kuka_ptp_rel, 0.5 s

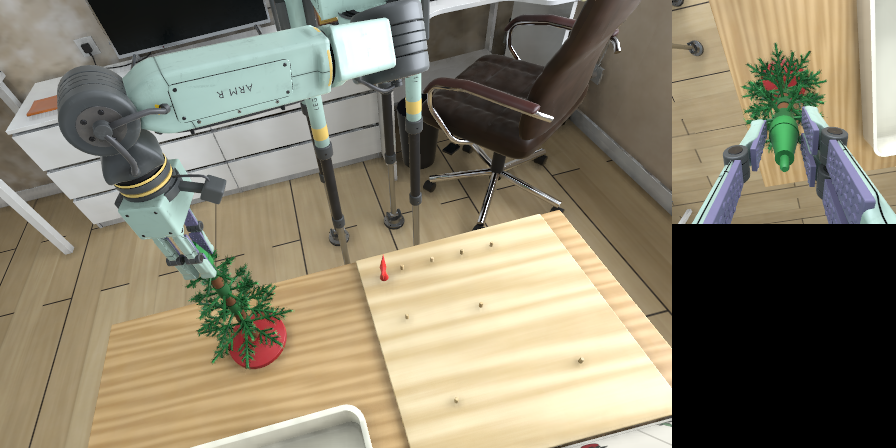R joints 5 118 91 70 63 98 -153, 650 -402 285, 0 0 -100, 97 -25 0, 32. Torso joints 613. Camera 1044 -230 718, -66 5 -75, 25 96 -15

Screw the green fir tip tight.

PTP_REL {A1 0.00, A2 -0.02, A3 -0.01, A4 0.01, A5 0.00, A6 0.01, A7 -0.10}
GRIP(0.0)
